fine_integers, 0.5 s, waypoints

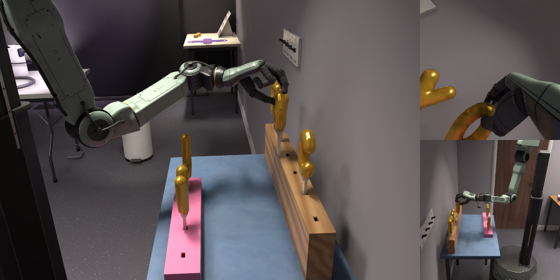R 572 407 346, 78 -4 -63, 62 19 76, 24, tips 20 32 148, 30 76 150, 8 75 150, -14 51 67. Base. Camera 701 -693 670, -27 88 -39, 96 28 -4
57181,40707,34600,15049,17980,6761,2442,1959,3202,14826,3048,7577,14964,781,7531,14952,-1352,5091,6733,0,0,0

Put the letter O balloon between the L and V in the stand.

42453,30192,29447,15050,17944,6766,952,2180,5698,14067,2911,6522,14632,727,6255,14425,-1350,5094,6723,10,0,2
